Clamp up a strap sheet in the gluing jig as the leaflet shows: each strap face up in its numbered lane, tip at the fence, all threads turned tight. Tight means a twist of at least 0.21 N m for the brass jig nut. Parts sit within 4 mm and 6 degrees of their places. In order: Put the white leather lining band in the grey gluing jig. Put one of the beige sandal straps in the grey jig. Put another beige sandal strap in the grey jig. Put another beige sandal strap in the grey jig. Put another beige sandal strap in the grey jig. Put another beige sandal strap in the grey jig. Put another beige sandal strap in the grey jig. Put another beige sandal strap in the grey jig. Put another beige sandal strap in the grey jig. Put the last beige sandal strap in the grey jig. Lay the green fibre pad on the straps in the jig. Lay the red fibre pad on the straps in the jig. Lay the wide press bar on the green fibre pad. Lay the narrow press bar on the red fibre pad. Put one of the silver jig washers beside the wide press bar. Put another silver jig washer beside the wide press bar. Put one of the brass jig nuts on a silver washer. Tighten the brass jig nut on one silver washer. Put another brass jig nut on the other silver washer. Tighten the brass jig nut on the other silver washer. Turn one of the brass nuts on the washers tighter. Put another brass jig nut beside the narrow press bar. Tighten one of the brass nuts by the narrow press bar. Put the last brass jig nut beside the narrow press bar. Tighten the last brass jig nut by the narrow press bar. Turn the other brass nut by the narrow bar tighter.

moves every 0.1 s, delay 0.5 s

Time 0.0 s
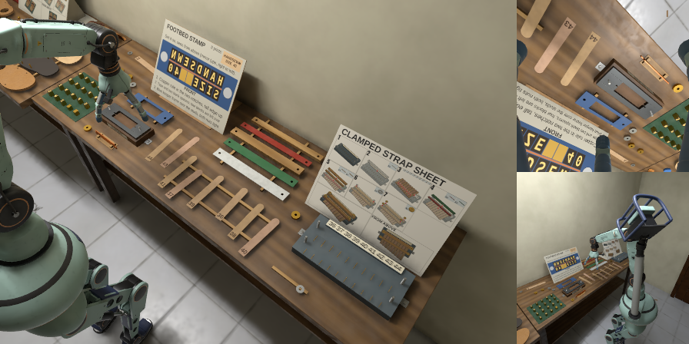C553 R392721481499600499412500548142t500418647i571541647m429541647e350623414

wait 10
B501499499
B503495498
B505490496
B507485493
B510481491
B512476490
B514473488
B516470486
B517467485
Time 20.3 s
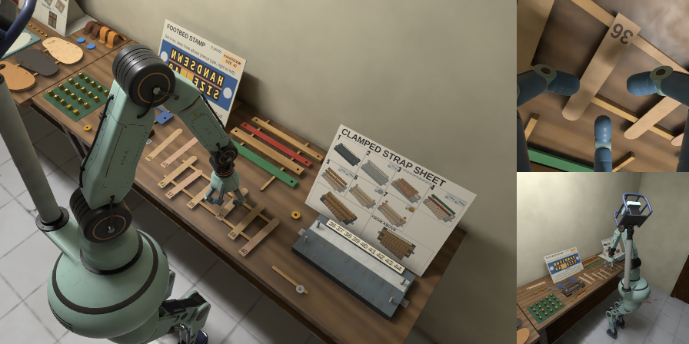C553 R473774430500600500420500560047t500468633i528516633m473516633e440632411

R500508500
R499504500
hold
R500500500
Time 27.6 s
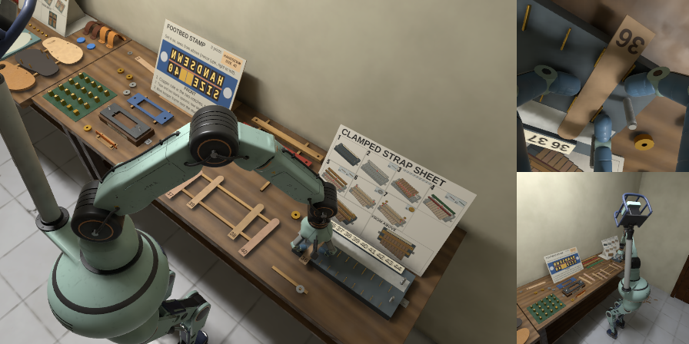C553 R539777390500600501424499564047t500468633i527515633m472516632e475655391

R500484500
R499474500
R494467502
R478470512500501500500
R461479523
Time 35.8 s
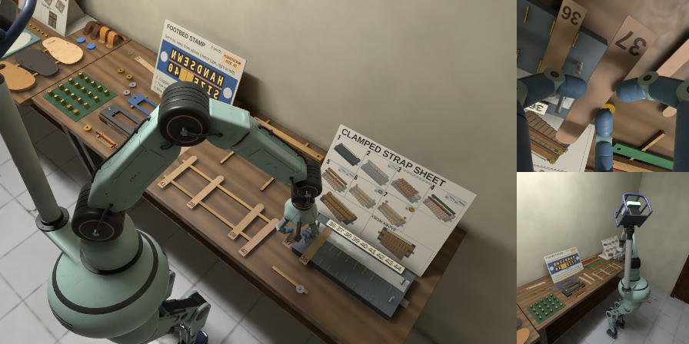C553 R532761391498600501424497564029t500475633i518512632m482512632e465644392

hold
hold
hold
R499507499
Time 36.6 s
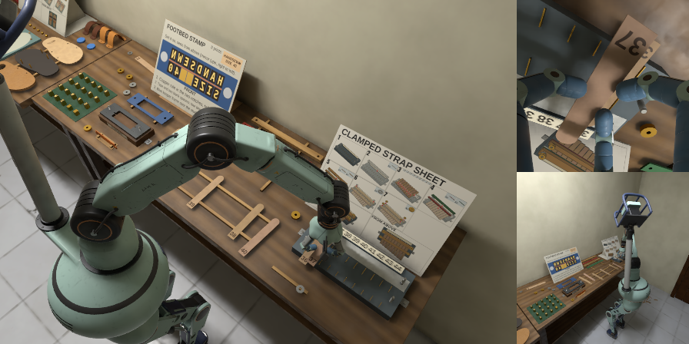C553 R544768384499600501423498564029t500475633i518512632m482512632e475654388

R500508500
R502504502
R503502503
R502501503
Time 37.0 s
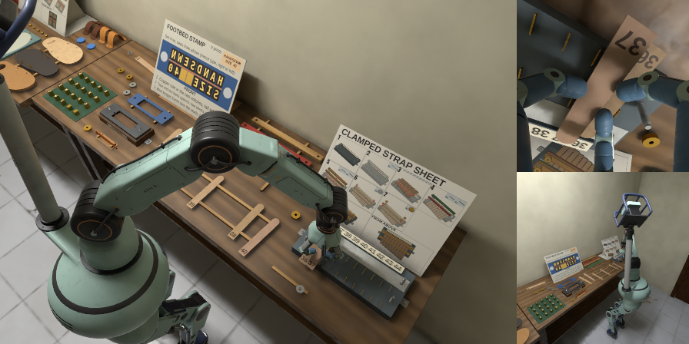C553 R543775383498600502423498564029t500475633i518512632m482512632e477657387

R502500503
hold
Rm501498499
Ri498498499
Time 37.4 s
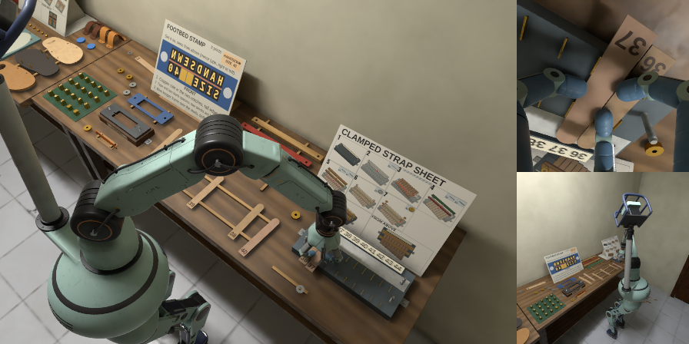C553 R544777384499600502423498564029t500475633i518511632m482512632e478659387

hold
R501500501500500500500
Rt500501499i501500500m498499500
Rt500497500i505502501m493502501
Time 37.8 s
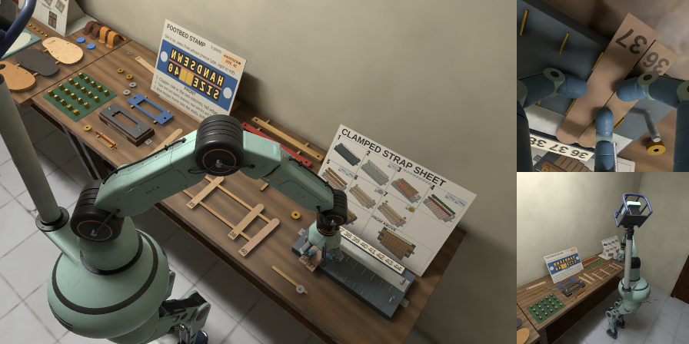C553 R544777384498600502424498564029t500475633i518511632m483512632e478659388

Rt500493501i509504501m490504501
Rt500493500i509505501m490505501
Ri508504501m492504501
Rt500499499i506504501
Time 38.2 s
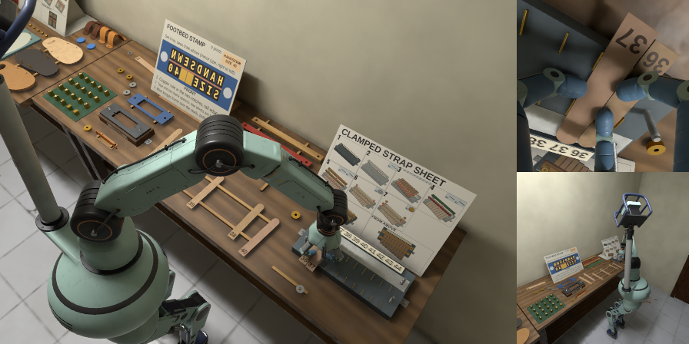C553 R544777385498600502424498564028t500475633i518511631m483511631e478659388

Ri501501500m499501500
Rm501500500
Ri498499500
hold
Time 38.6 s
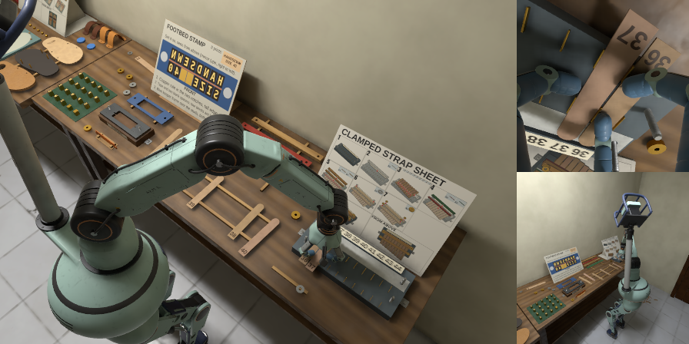C553 R545777385498600502424498564046t500468633i527515632m473516632e478659388

R500499500
R500492500
R499483500
R497472501
R492464504
R474470513
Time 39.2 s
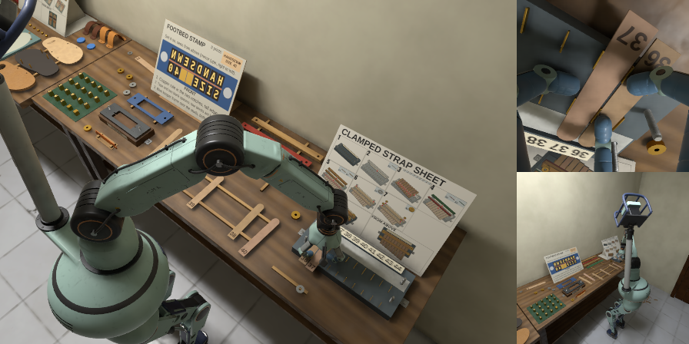C553 R545777385498600502423498564047t500469633i527516632m473516633e478659388

R455482523
R445492528499500500500
R443498529
R443500529
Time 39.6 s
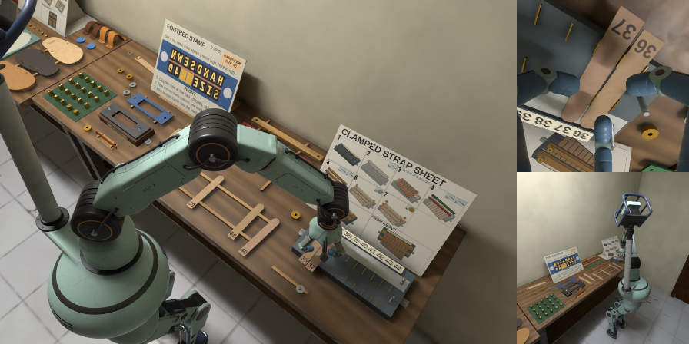C553 R543766386499600502423498564047t500469633i527516632m473516633e473652388

R444501528
R444501529500500500500
R445504528
R452514524
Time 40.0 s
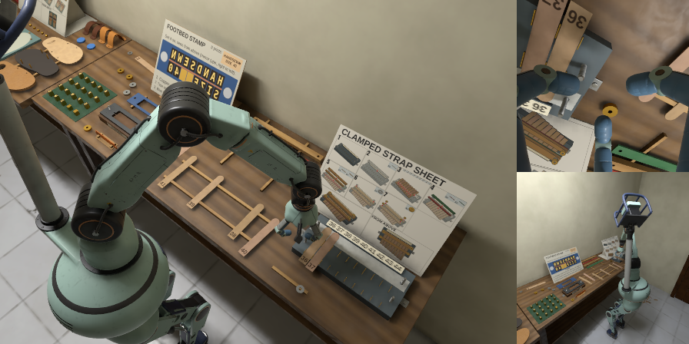C553 R521761397500600501423499564047t500469633i527516632m473516633e458638394

R462525520
R479528512
R493525504
R500513500
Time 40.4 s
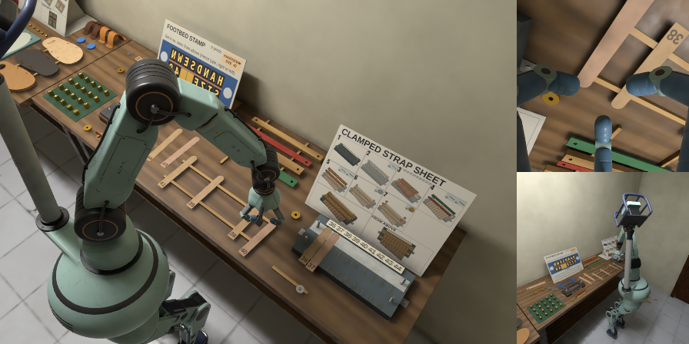C553 R497762409501600500423500564047t500469633i527516632m473516633e443630399

R501504500
R500500500
hold
R500501500
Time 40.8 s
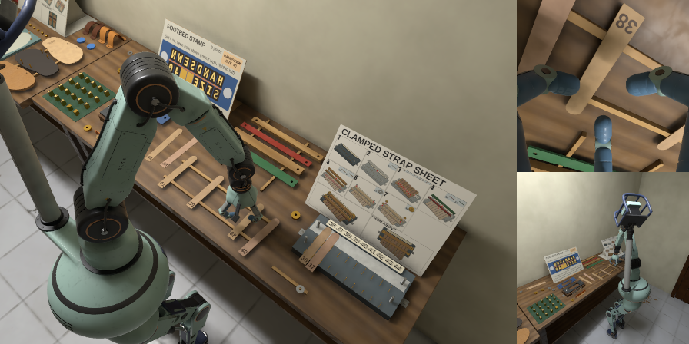C553 R486772414500600500423500564047t500469633i527516632m473516633e446633404

R500507500
R500513500
R500516500
R500517499
R500513499
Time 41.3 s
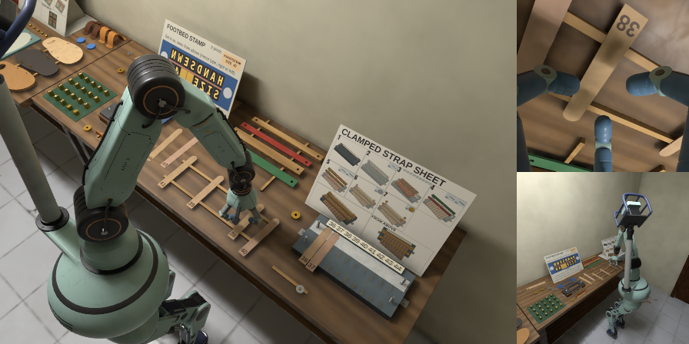C553 R486773414500600500424500564047t500469633i527516632m473516633e447633404

R500508500
R500504500
hold
hold
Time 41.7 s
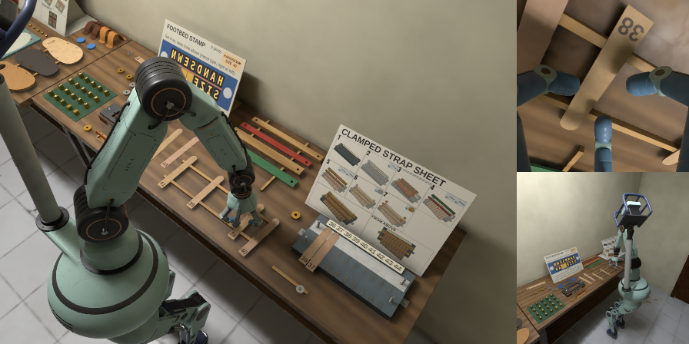C553 R486779414500600500423500564047t500469633i527516632m473516633e452637406

hold
Rt500510500i491494500m510494500
hold
Rt500509500i494497500m506496500
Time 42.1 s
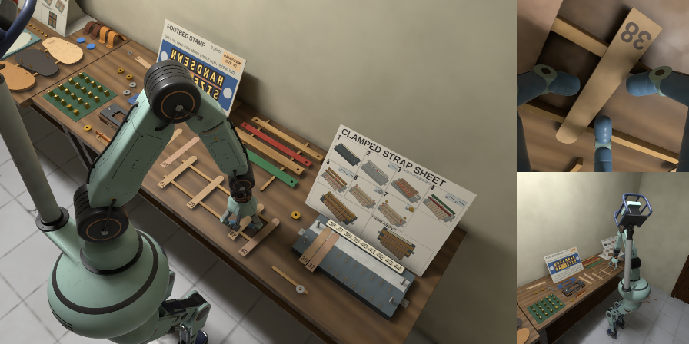C553 R486783414500600500423500564047t500469633i527516632m473516633e454639407

Rt500499500i496498500m504498500
Rt500501498i498498498m502498498
Rt500502498i497497497m504497497
Rt500504498i497497497
Rm503497498
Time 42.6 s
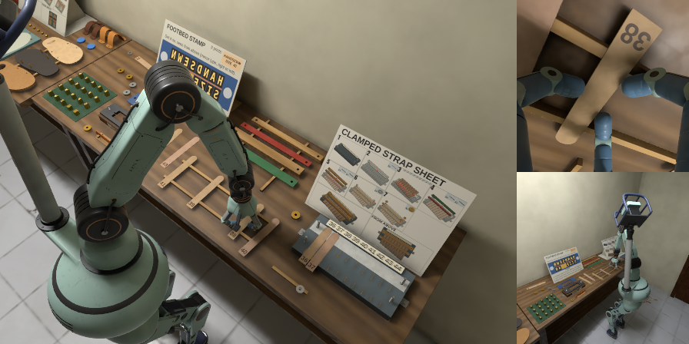C553 R486782414500600500423500564032t500476633i521512633m480513633e454639407

Ri497498499
hold
hold
R500496501
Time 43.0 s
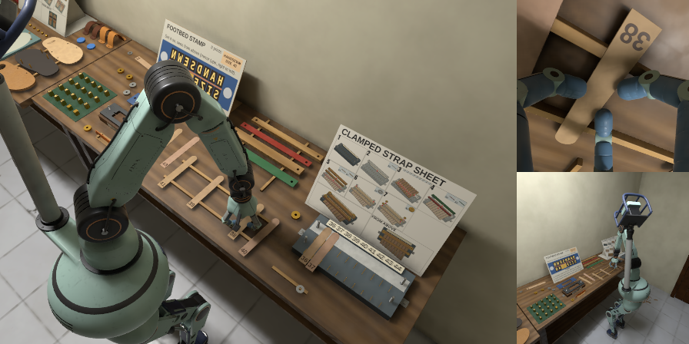C553 R486782414500600500423500564030t500475632i519512632m481512632e454639407

R500491500
R500489500
R500487500
R500483500
R501477499
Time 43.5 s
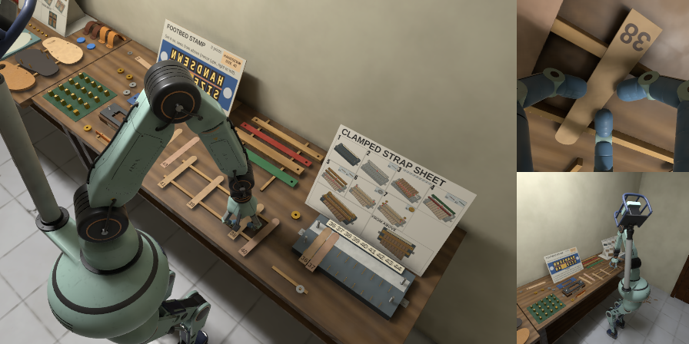C553 R486782414500600500423500564030t500475633i518512632m482512632e453638407

R509467495
R520462489
R535472481
R548487474
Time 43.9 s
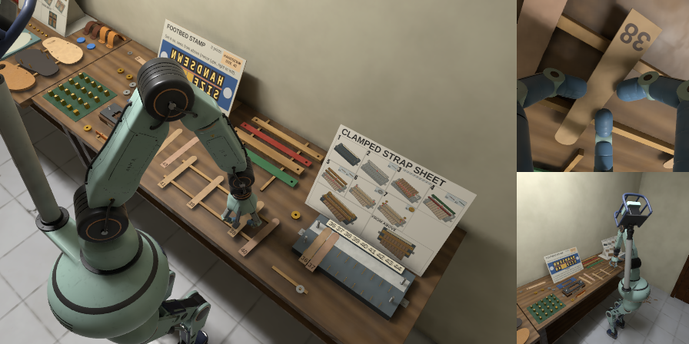C553 R486777414500600500423500564029t500475633i518512632m482512632e449634405

R554497471
R555499470
R554500470
R555500470500500500500
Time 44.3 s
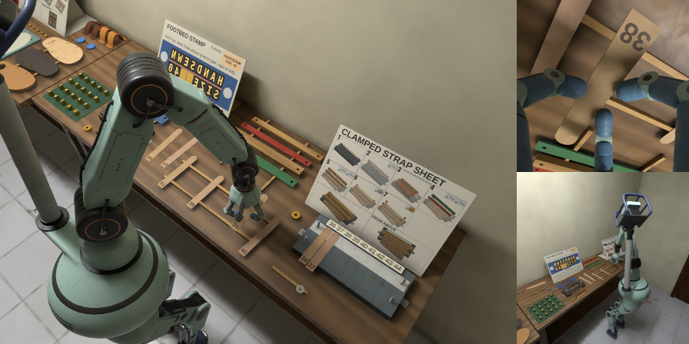C553 R492763411500600501423500564029t500475633i518512632m482512632e443630399

R554500471
R553501471
R551505472
R546510475
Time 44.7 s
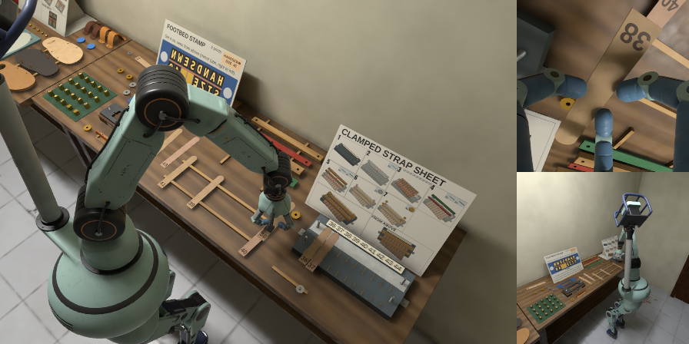C553 R515761398499600501423499564029t500475633i518512632m482512632e456637394

R530516484
R512519495
R502512500500500499500
hold
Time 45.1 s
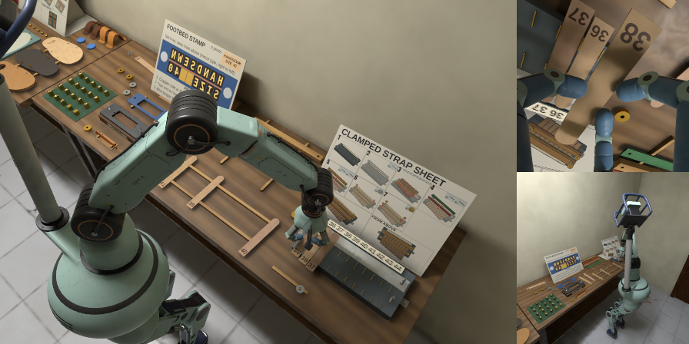C553 R539761385498600501423498564029t500475633i518512632m482511632e471649388

R499501500
R500501500
R500501500
R499507499
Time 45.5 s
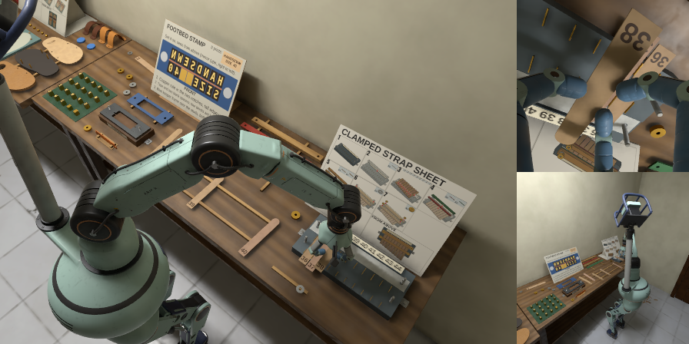C553 R550768380498600501423498564029t500475633i518512632m482511632e478658385

R499514499
R499518498
R499517498
R499513499
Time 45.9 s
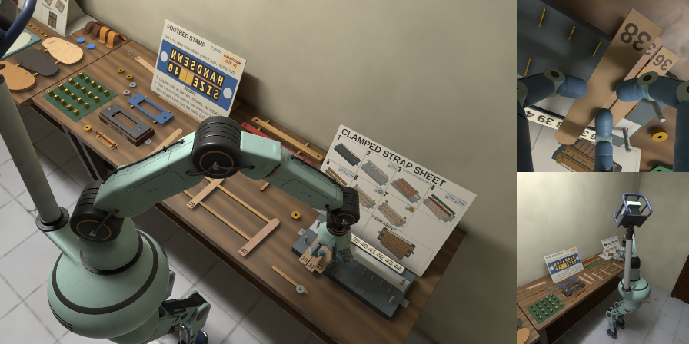C553 R550768380499600501423498564029t500475633i518512632m482511632e478658385

R500509500
R502504502
R503501503
R503501503
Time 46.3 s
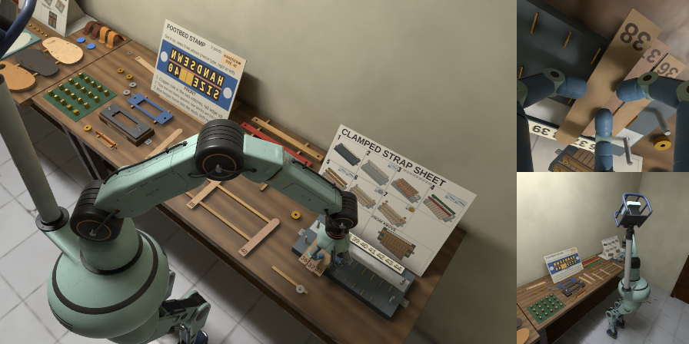C553 R549774379499600501423498564029t500475633i518512632m482511632e480661385

R502501503
hold
hold
Rm501498499
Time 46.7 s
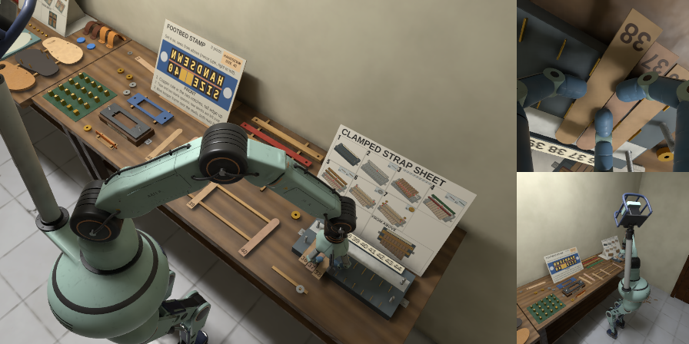C553 R549777379499600501423498564029t500475633i518512631m482511632e481662385

Rt500501499i501500500m498499500
Rt500497500i506502501m493502501
Rt500494500i509504501m490504501
Rt500493500i509505501m489505501
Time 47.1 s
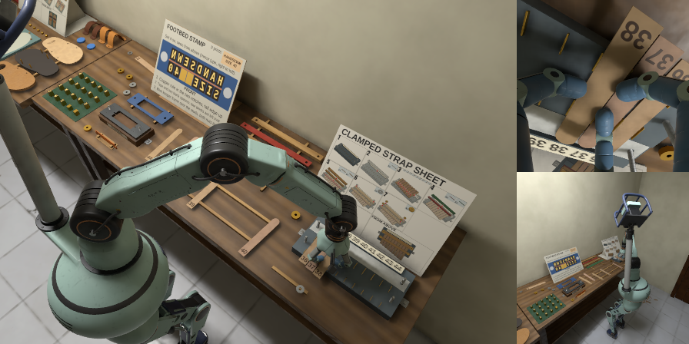C553 R550778380499600501423498564028t500475633i518511631m483511631e481663385

Rt500496500i508505502m491505502
R500501500i507504502m493504502
Ri502501501m498501501
hold
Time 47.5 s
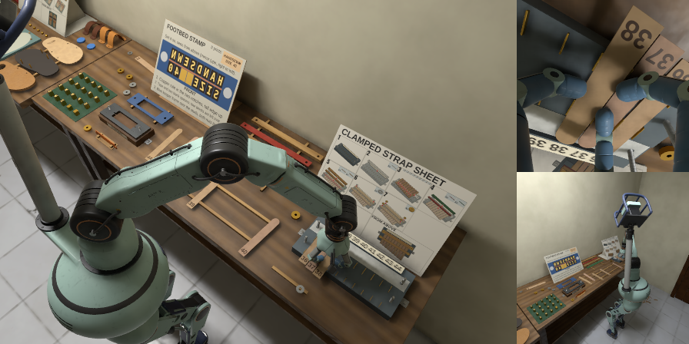C553 R550778380499600501423498564032t500474633i520512631m481512631e481663385

Rm501499500
hold
R500499500
R500493500
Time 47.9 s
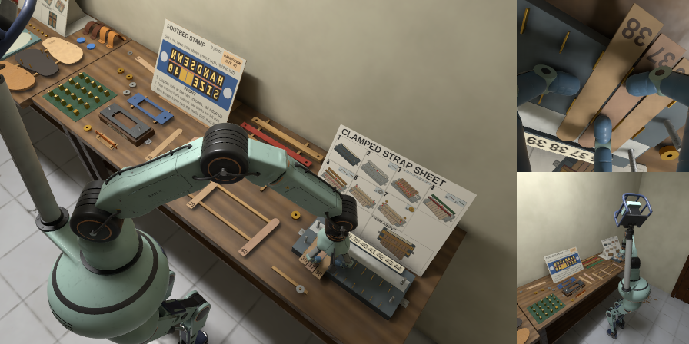C553 R550778380499600501423498564049t500469633i528516632m471517633e481663385

R499484500i499500500m501500500
R498472501
R494465504
R477470515
R460481527
R451490533
